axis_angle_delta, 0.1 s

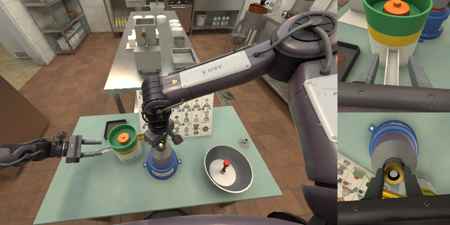R 402 4 217, 0 0 -100, -69 73 0, 31. L 454 299 129, 22 -84 -50, -97 -25 0, 48. Base. Camera 134 -4 718, 66 -6 -75, -9 -100 0

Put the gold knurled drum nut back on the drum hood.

right position: -0.1 0.0 -0.2; rotation: -0.01 0.01 -1.00 10.0; gripper: 0.0
left position: 0.0 0.0 0.0
base: 0.0 0.0 0.0
